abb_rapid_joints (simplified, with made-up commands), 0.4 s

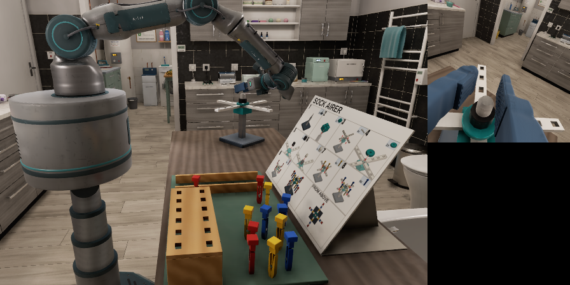R joints 17 71 61 64 94 43, 687 29 241, -7 96 -27, 100 7 0, 29. Torso joints 337. Base. Camera -20 -1060 413, 43 85 -31, 89 -46 -1
MoveAbsJ [17.3,71.3,61.2,64.0,94.0,43.5], v10, fine, tool0;
g_MoveTo 28.9;
Set_torso [337.5];
Set_base [0.0,0.0,0.0];

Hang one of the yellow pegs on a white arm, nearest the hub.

MoveAbsJ [21.3,60.5,74.4,56.7,89.7,44.3], v200, fine, tool0;
Set_base [-0.1,0.0,0.0];
